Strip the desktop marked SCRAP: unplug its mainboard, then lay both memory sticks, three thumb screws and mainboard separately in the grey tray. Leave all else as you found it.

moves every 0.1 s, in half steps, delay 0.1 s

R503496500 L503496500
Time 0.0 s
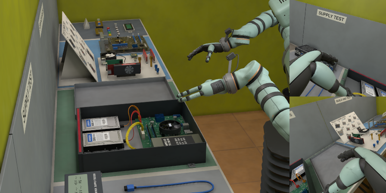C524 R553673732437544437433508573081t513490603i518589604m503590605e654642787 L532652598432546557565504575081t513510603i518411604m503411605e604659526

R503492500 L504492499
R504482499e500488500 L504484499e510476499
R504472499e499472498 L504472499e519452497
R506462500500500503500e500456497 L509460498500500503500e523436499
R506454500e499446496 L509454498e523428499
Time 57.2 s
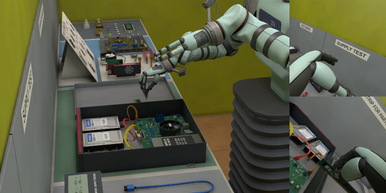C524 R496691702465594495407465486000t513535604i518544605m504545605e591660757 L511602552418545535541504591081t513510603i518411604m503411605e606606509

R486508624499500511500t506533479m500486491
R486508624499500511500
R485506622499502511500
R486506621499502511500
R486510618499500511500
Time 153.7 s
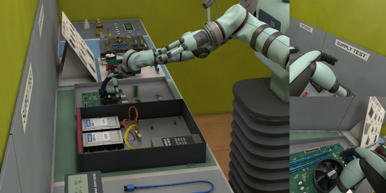C524 R458706731475595482441500581081t513482600i518596600m504597601e557660735 L511602553418546535541504591081t513510603i518411604m503411605e606606509

R552430499505496503500
R574446499507494505500
R587462499510492505500
R594472498511492506500
R598476497511492506500e582510540
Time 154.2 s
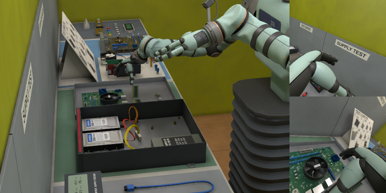C524 R478692731471595488437490577081t513482600i518596600m504597601e575664746 L511602553418546535541504591081t513510603i518411604m503411605e606606509

R598476497510492505500e581502538
R595476496510492505500e581500532
R595478496511492506500e584496530
R594478498511492506500e585490527
R588478497510492505500e579486524
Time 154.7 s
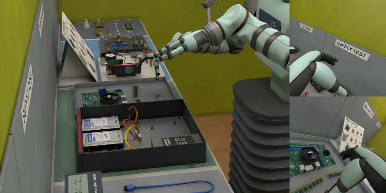C524 R502686731466594495432479571081t513482600i518596600m504597601e594664754 L511602553418546535541504591081t513510603i518411604m503411605e606606509

R572484498507494505500e564484518
R551488498505496503500
R528492499
hold
hold
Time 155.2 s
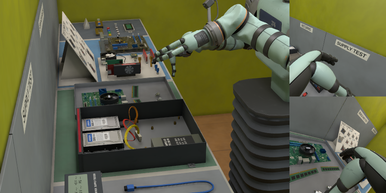C524 R516683731463593498430473567081t513482600i518596600m504597601e609661759 L511602553418545535541504591081t513510603i518411604m503411605e606606509

hold
hold
hold
hold
hold
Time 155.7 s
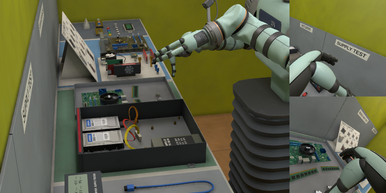C524 R516683731463593498430474567081t513482600i518596600m504597601e609661759 L511602553418546535541504591081t513510603i518411604m503411605e606606509

hold
hold
hold
hold
hold
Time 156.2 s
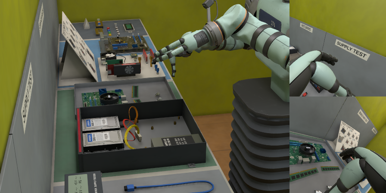C524 R515683731463593498430474567081t513482600i518596600m504597601e609661759 L511602553418546535541504591081t513510603i518411604m503411605e606606509

done
